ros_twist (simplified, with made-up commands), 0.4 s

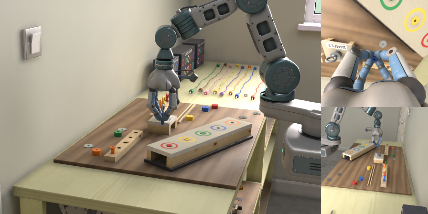R 572 58 109, 1 0 -100, 57 82 0, 6, tips 0 -13 155, 12 0 156, 0 12 156, -13 0 156. Base. Camera 112 1625 614, 27 -92 -28, -96 -29 3

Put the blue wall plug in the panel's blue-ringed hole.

twist: {linear: {x: -0.203, y: -0.071, z: 0.033}, angular: {x: 0.00, y: 0.00, z: 0.00}}
gripper: {position: 0.000}
thumb: {thumb_x: 0.000, thumb_y: 0.000, thumb_z: 0.000}
index: {index_x: 0.000, index_y: 0.000, index_z: 0.000}
middle: {middle_x: 0.000, middle_y: 0.000, middle_z: 0.000}
ring: {ring_x: 0.000, ring_y: 0.000, ring_z: 0.000}
cmd_vel: {linear: {x: 0.000, y: 0.000}, angular: {z: 0.000}}
